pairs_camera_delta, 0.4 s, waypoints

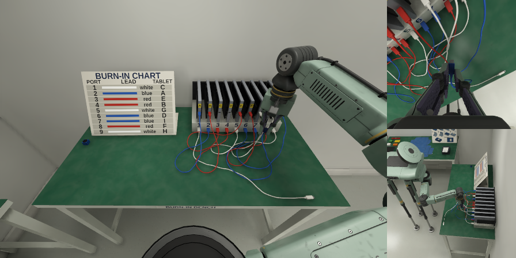R 268 1 568, 0 73 69, 83 39 -41, 11. Base. Head 0 43. Camera 1353, 0 -73 -69

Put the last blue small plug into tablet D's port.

position x=-75 y=-35 z=+32 rotation rx=+0.4 ry=-18.6 rz=-17.8 grip=-11 | base forward=+0 left=+0 turn_left=+0.0
